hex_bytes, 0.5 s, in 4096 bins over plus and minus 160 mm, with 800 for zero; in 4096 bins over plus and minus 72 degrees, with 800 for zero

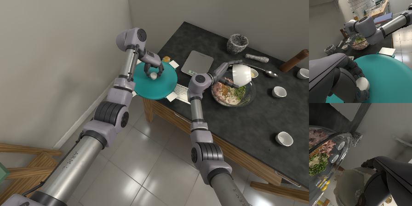R 412 557 392, 97 9 -22, 22 0 98, 96, tips 16 -13 122, 27 117 119, 5 113 124, -16 105 122, -39 98 105. L -4 588 424, 2 98 -17, -99 0 -14, 29, tips 16 -24 124, 22 -67 125, 5 -68 125, -12 -43 56, -28 -40 50. Base. Head 7 66. Camera 758, 0 91 41, 100 0 0

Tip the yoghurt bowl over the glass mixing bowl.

7EC7FD83E8008788020017EC7FE80180080D7F9800800800800800800800800800800800800800800800DA97EF7FF801800800800800800800800800800800800800800800800800800
